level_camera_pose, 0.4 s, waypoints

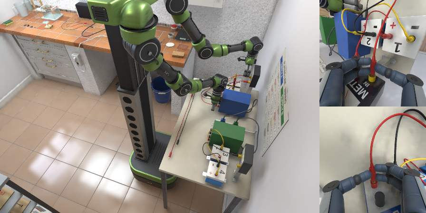R 348 1146 984, 10 97 24, 36 -26 90, 5, tips 0 -11 127, 12 11 130, -12 11 130. L 570 1007 1124, -21 79 -57, 27 61 74, 5, tips 0 11 127, 12 -11 130, -12 -10 130. Base. Camera 1180, -3 76 65, 100 4 0
R587787496510597524536474590005t500500500i500500500m500500500 L643752531479579443527561574005t500500500i500500500m500500500 B500500500

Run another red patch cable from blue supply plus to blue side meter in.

R590786495509597525536474590000t500513491i500487493m500489493 L645751530479580443527560575000t500488491i500513492m500513492 B501500500
